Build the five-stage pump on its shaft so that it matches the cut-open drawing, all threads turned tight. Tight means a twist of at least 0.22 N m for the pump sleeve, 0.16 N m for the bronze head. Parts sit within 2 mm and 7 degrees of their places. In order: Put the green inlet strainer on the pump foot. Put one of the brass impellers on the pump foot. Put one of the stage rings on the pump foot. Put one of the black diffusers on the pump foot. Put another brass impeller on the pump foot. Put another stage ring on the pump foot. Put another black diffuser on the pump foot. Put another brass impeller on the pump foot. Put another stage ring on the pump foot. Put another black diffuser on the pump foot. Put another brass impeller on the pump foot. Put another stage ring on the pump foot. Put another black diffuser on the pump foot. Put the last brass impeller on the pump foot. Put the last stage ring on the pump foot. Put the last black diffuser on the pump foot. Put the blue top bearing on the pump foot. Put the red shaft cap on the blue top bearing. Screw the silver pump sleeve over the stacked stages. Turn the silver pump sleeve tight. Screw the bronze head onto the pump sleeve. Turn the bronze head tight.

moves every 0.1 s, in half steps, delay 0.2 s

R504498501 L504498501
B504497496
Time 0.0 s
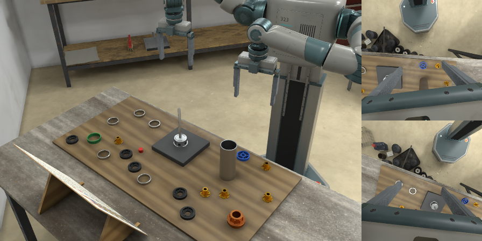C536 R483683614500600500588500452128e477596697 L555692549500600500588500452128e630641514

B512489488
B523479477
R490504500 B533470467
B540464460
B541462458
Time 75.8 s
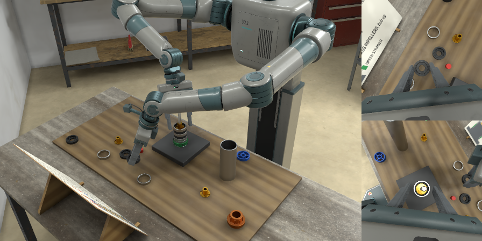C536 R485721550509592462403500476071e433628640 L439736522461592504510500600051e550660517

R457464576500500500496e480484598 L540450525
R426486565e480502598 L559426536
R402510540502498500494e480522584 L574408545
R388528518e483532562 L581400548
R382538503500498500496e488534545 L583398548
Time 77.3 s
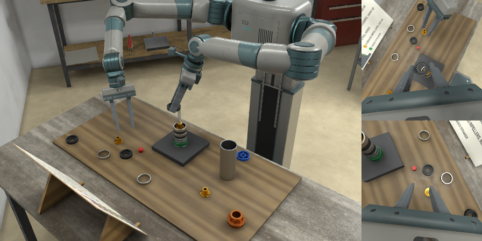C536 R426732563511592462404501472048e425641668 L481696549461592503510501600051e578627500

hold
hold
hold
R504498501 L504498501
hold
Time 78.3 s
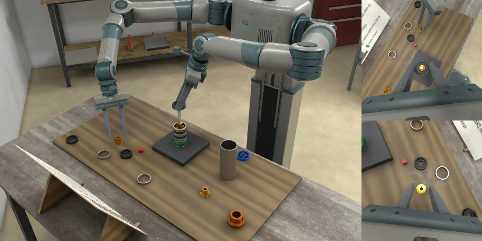C536 R420740562511592462404500472048e425646666 L484697551461592504510500600051e579627500

R504518501 L502582500500500502500e493550495
R504508501500500500460 L502574500
L504554503
L504538503
L504526501
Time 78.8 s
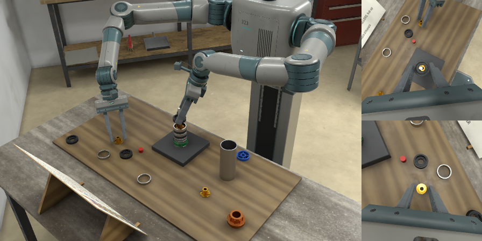C536 R419745562511592462404500472028e425648665 L484713551461592504510500600051e578636499

R504494501 L504522501
R502476500 L504514501
R502454500
R502440500 L504500501
R504440501
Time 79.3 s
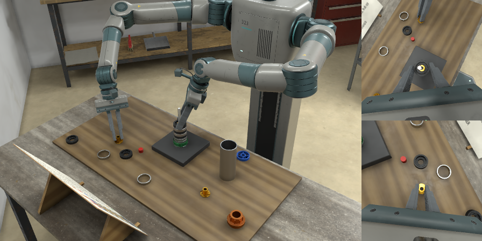C536 R419743562511592462404500472017e425648666 L484719551461592504510500600051e577641498

R504458501
hold
hold
hold
R502496500 L502500498
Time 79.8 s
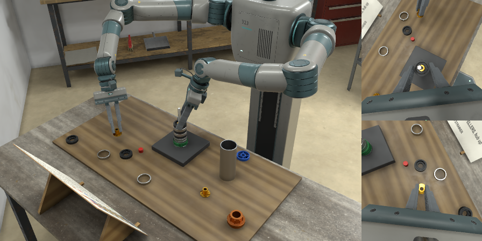C536 R420734562511592462404500472017e425644668 L484719551461592504510500600051e577641498

R506494501
R519482497
R537466494e502478490 L502500498500500500520
R561444488e504460488
R582428483
R598414482500502500500
R604408483 L506496501
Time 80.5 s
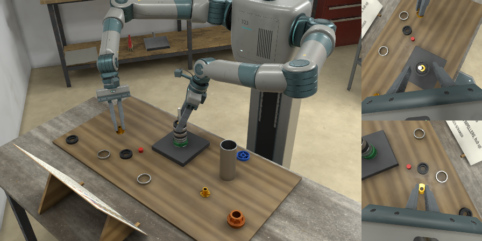C536 R424730561511592462404500472017e425640668 L484719551461592504510500600071e577641498

R607406481 L514484500
R607408481e515438470 L529468497
R609410480 L558456492
R613412480500502500500 L578454481500500500503
R619422479 L563474450
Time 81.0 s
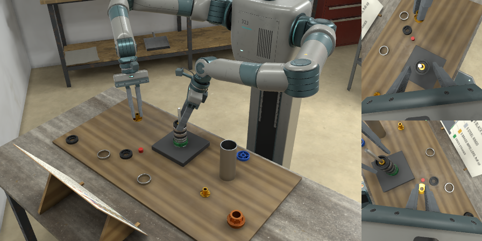C536 R445711557510592462404500474017e427627665 L486717550461592504510500600071e579640498

R624432476 L530498420
R624452476e529448434 L491522399e541520485
R619470477500502498500e532452428 L461536392e517528495
R600484482 L443540395e492536499
R575492488 L431542403500500500503e473536506
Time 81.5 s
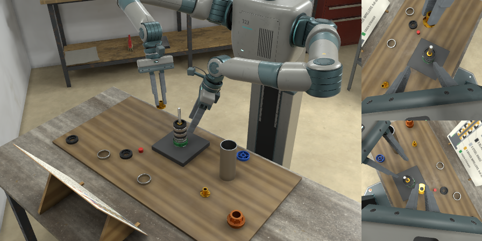C536 R470696553509592462403499475017e433614655 L495713539461592504510500599074e593638493

R545496495 L422542412498500502500
L412544420
R508498501 L402542431
L396542440
L391540451
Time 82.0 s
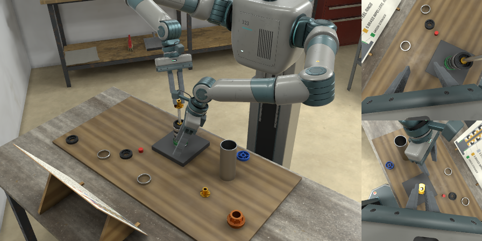C536 R485694550509592462403500476017e437609646 L480722518461592505510499599077e587646494

L391542461
L399550471
L418560480
L447562489
L472552495
